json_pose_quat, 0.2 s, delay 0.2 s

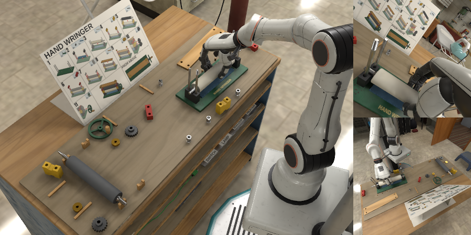R 433 -345 77, 0 1 -100, 92 -38 0, 37, tips 21 37 176, 33 95 178, 9 95 178, -15 61 79, -31 60 72. Camera 212 754 1172, 20 -59 -78, -94 -33 1
{"arm": {"position": [0.433, -0.345, 0.077], "rotation": [0.004, -0.832, -0.555, -0.005], "gripper": 0.037, "thumb": [0.021, 0.037, 0.176], "index": [0.033, 0.095, 0.178], "middle": [0.009, 0.095, 0.178], "ring": [-0.015, 0.061, 0.079], "little": [-0.031, 0.060, 0.072]}}

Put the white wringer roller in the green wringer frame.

{"arm": {"position": [0.432, -0.344, 0.079], "gripper": 0.039, "thumb": [0.021, 0.036, 0.176], "index": [0.034, 0.096, 0.178], "middle": [0.009, 0.097, 0.178], "ring": [-0.014, 0.060, 0.079]}}
